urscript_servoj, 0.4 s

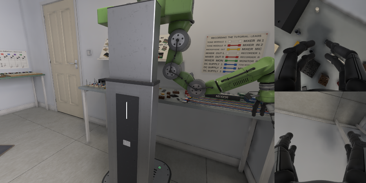R joints 92 -8 55 76 124 142 20, 64 -648 841, -1 -20 -98, 98 21 -5, 126, tips 18 -74 147, 18 74 147, -18 74 147, -18 -74 147. L joints 31 15 39 63 150 105 -127, 610 508 868, 45 22 -87, 45 -89 1, 24, tips 18 20 147, 18 -20 147, -18 -21 147, -18 20 146. Torso joints 627. Base. Camera -720 -316 1107, 88 41 -24, 43 -90 2
servoj([1.6116, -0.1473, 0.9556, 1.3193, 2.1719, 2.4853, 0.3420]) # right
rq_move(0) # right
set_thumb([0.018, -0.074, 0.147]) # right
set_index([0.018, 0.074, 0.147]) # right
set_middle([-0.018, 0.074, 0.147]) # right
set_ring([-0.018, -0.074, 0.147]) # right
servoj([0.5497, 0.2571, 0.6848, 1.0959, 2.6096, 1.8338, -2.2154]) # left
rq_move(206) # left
set_thumb([0.018, 0.020, 0.147]) # left
set_index([0.018, -0.020, 0.147]) # left
set_middle([-0.018, -0.021, 0.147]) # left
set_ring([-0.018, 0.020, 0.146]) # left
set_torso([0.627])
set_base([0.000, 0.000, 0.0000])

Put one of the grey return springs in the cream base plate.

servoj([0.5832, 0.2989, 0.6285, 1.0531, 2.6405, 1.7510, -2.1814]) # left
set_middle([-0.018, -0.020, 0.147]) # left
set_base([0.000, 0.000, 0.0001])
